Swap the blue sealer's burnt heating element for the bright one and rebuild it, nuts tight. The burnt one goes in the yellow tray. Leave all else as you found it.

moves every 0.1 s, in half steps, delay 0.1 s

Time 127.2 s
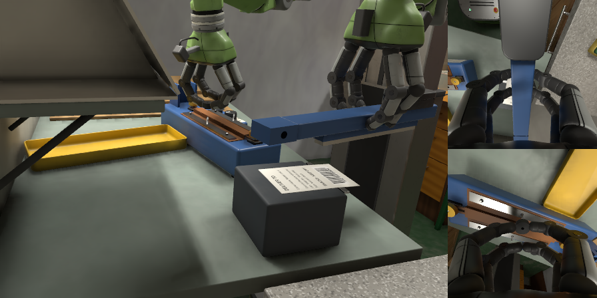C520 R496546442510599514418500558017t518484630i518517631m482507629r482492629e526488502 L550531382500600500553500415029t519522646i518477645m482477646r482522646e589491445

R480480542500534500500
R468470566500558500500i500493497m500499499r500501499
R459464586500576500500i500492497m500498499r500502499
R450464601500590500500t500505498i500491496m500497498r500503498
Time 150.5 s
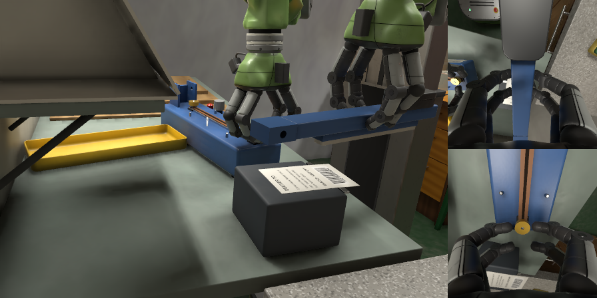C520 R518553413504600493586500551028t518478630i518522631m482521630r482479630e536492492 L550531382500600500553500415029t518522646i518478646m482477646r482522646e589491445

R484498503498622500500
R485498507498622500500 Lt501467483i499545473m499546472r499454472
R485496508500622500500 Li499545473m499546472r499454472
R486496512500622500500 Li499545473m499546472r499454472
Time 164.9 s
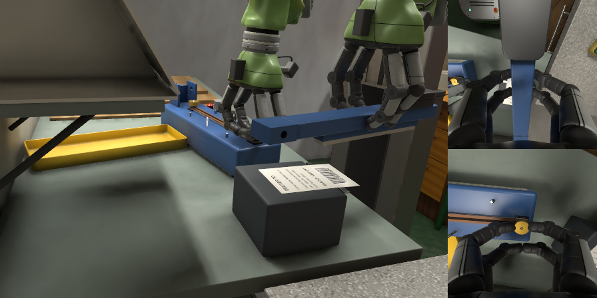C520 R512553413494600495570500429016t519483631i518516631m482507627r482493627e537492492 L550531382500600500553500415029t518522646i518477646m482477646r482522646e589491445

R516498497500380500500i500496498m500504502r500496502 Li501545474m501546472r501454472
R516498501500380500500t499502499m500503501 Li501545474m501546472r501454472
R517498505500380500500i500496498r500498501 Li501545474m501546472r501454472
R516498510500378500500t500503499i500494498r500499500 Li501545474m501546472r501454472
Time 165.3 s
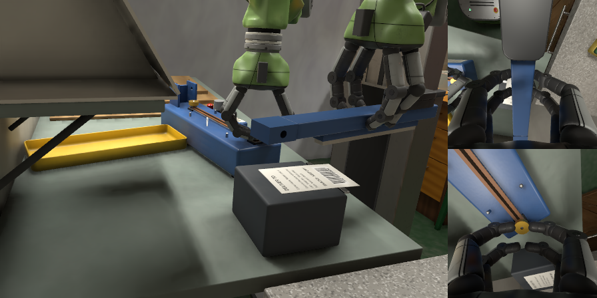C520 R516553412501600492600500507017t518483631i518517631m482511629r482489629e537491492 L550531382500600500553500415029t518522646i518478646m482477646r482522646e589491445

R516498512500378500500t500504498i500492496m500497499r500502499 Li501545474m501546472r501454472
R513498516500380500500t500506497i500489495m500495497r500505497 Li501545474m501546472r501454472
R511498518500380500500t500506497i500488494m500494497r500506497
R507498519500380500500r500504498
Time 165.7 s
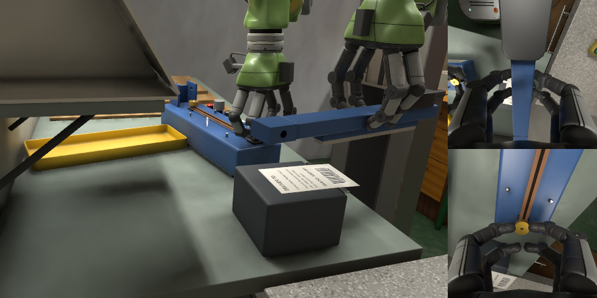C520 R519553414507600495559500581016t518484631i518516631m482509627r482491628e536490492 L550531382500600500553500415029t518522646i518478646m482477646r482522646e589491445

R505498519500378500500i500490495m500499500r500501500
R499498520500378500500t500505498i500491496m500501501r500499501
R497498521500380500500t500504498i500492496m500502501r500498501
R493498519500380500500t500503499i500493498m500503502r500497502
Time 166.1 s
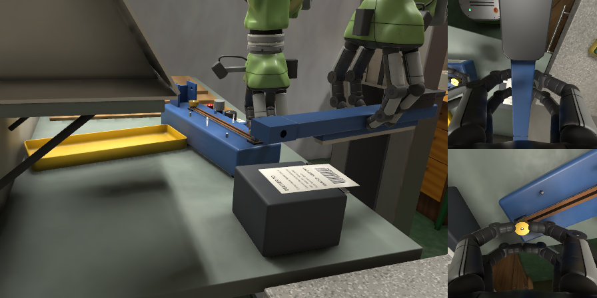C520 R520553418508600502477500597016t518484631i518516631m482508627r482492627e536487491 L550531382500600500553500415029t518522646i518478646m482477646r482522646e589491445

R491498518500380500500t500502499i500495498m500504502r500497502
R486498516500378500500r500497501
R484498513500378500500t500501499i500496498m500503501r500497501
R483498509500378500500t500502499
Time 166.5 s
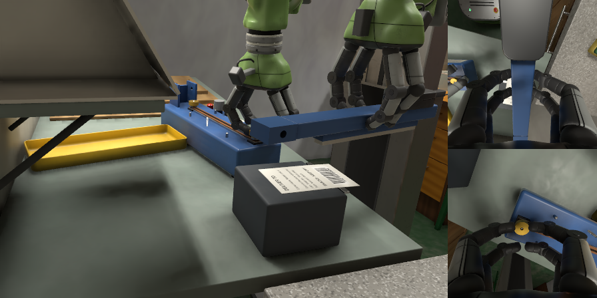C520 R517553421504600507411500546017t518483631i518516631m482511629r482489629e536484491 L550531382500600500553500415029t518522646i518478646m482477646r482522646e589491445

R485498507500386500500m500500499r500499500
R491498506500422500500t500501500i500499500m500499500r500501500
R497498505500470502500t500499500i500501500
R507498505500534502500i500502500m500501500r500499500
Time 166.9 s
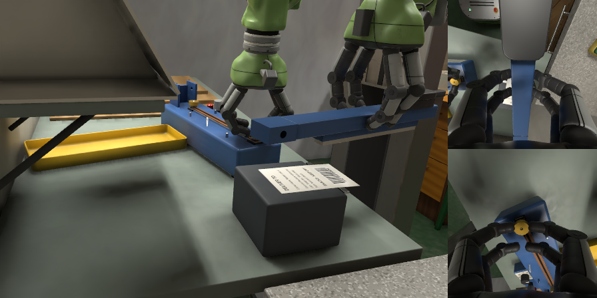C520 R514553421498600508402500481019t518482631i518517631m482512629r482489629e536481491 L550531382500600500553500415029t518522646i518478646m482477646r482522646e589491445

R515498506500588500500t500498500i500502500m500502500r500498500
R516498501500614500500t500498500i500503500m500504500r500497500
R516498499500620500500t500495500i500505500m500508501r500492500
R515498495500620500500t500497500m500508501r500492501
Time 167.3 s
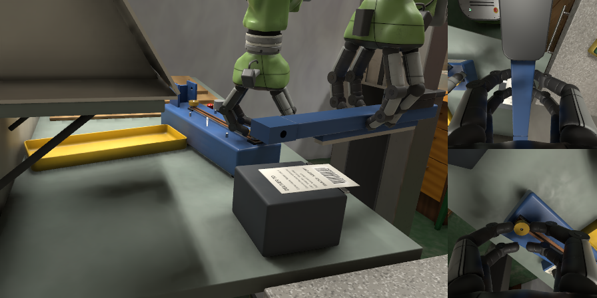C520 R517553421504600508413499550025t518479631i518520631m482515629r482485629e536484490 L550531382500600500553500415029t518522646i518478646m482477646r482522646e589491445

R515498493498620500500i500502500
R511496490498620500500t500501500
R508498489500620500500
R502498488500620498500r500499500
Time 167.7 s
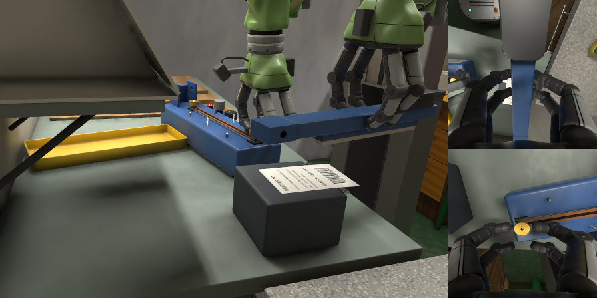C520 R520553418508600503471500596029t518478631i518522631m482521630r482479630e536487491 L550531382500600500553500415029t518522646i518478646m482477646r482522646e589491445

R500498486498618500500
R496498488498618500500
R494498491500618500500
R489498494500620500500
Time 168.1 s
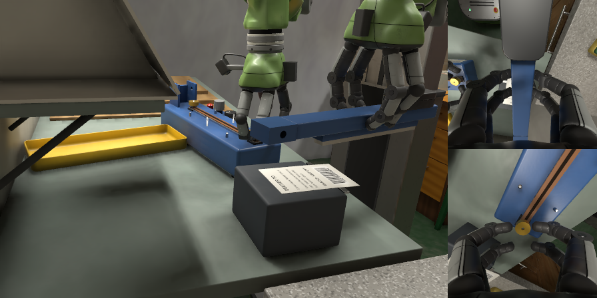C520 R519553414507600496553500585028t518478631i518522631m482521630r482479630e536490492 L550531382500600500553500415029t518522646i518478646m482477646r482522646e589491445

R487496494500620500500
R485498496500620500500
R484498501498620500500
R485498505498618500500
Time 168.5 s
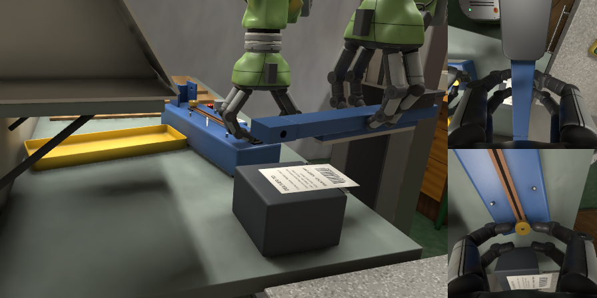C520 R516553412502600492599500515028t518478631i518522631m482521630r482479630e536491492 L550531382500600500553500415029t518522646i518478646m482477646r482522646e589491445

R485498508500618500500
R485496510500620500500
R488498514500620500500
R490496516500620500500
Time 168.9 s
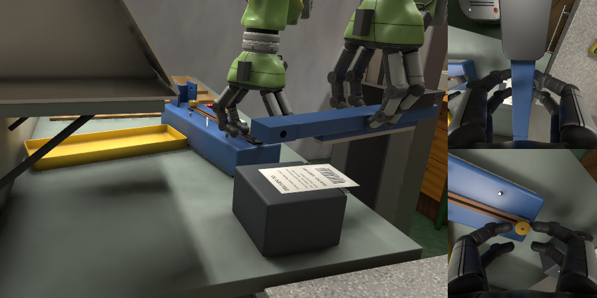C520 R512553413495600494576500435028t518478631i518522631m482521630r482479630e537492492 L550531382500600500553500415029t518522646i518478646m482477646r482522646e589491445

R493498519500620500500t500503499i500497499m500498500r500502500
R497498521500620500500t500505499i500495499m500495500r500505500
R499498520500610500500t500505500i500495500
R500496514500572502500i500495500m500495500r500505500
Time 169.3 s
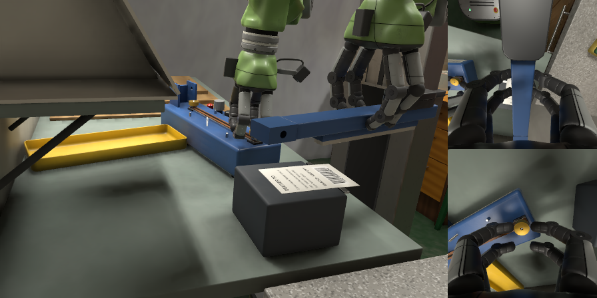C520 R511553417492600500501500400022t518481630i518519630m482519630r482481630e537492492 L550531382500600500553500415029t518522646i518478646m482477646r482522646e589491445

Rt500498500i500495500m500496500r500504500
R503498506500504500500t500501498i500497498m500497499r500503499
Rt500504497i500494496m500495497r500505497
hold
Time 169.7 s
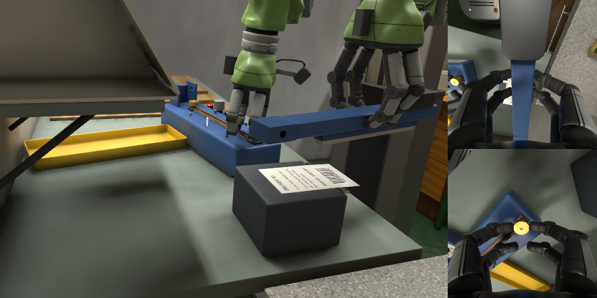C520 R511553418492600502479500402020t518481630i518517631m482514630r482486630e537491491 L550531382500600500553500415029t518522646i518478646m482477646r482522646e589491445

R501496504500492500500t500504499i500495498m500497499r500503499
R500496498500452500500
R500496490500406500500m500500501
R504498487498382500500i500495498
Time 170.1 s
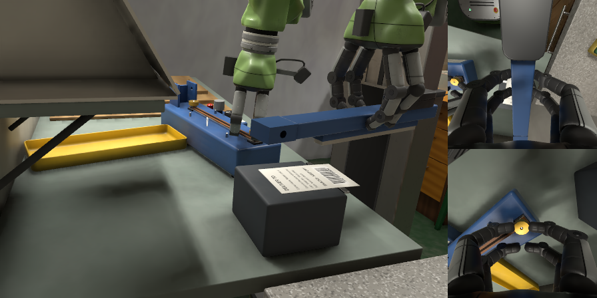C520 R511553417492600500502500400018t518483630i518516630m482511628r482489628e537491491 L550531382500600500553500415029t518522646i518478646m482477646r482522646e589491445

R508498487498378500500t500504498i500494497m500499499r500501499
R511498490500376500500i500492497m500497499r500502499
R513498492500376500500t500505497i500492496m500496498r500503498
R515498495500378500500t500505498i500490496r500504499
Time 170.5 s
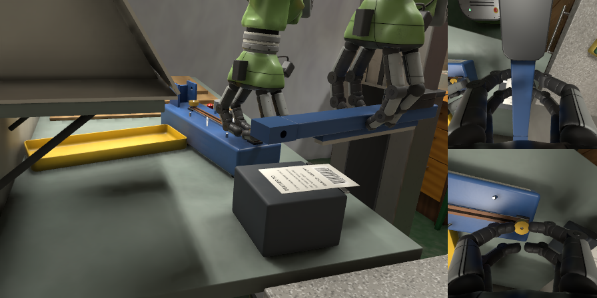C520 R513553413495600494578500438017t518483630i518516630m482509628r482490628e537492492 L550531382500600500553500415029t518522646i518478646m482477646r482522646e589491445

R518498499500378500500t500506497i500489495m500497498r500504498
R519496503500378500500
R517496507500376500500i500490495
R516498512500376498500
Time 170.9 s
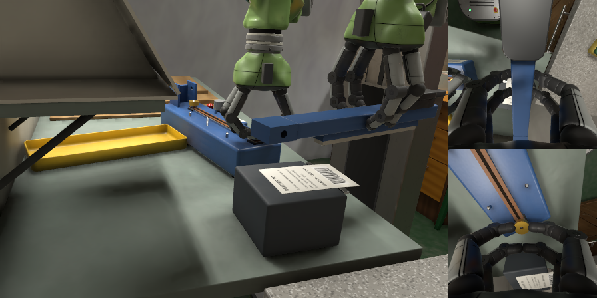C520 R517553412501600492598500520016t518484630i518516630m482507626r482493626e537491492 L550531382500600500553500415029t518522646i518478646m482477646r482522646e589491445

R515498516500376498500
R511496518500378500500
R509498521500378500500
R506498521500376500500e497490496
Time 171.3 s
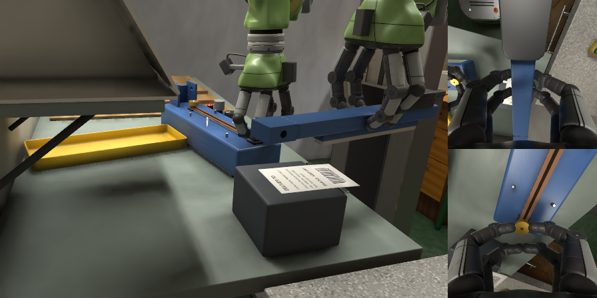C520 R520553415507600497546500589016t518484630i518516630m482507626r482493626e536489492 L550531382500600500553500415029t518522646i518478646m482477646r482522646e589491445

R502496522500376500500e497490494
R498498523500376500500
R493498521500376500500
R489498520500378500500
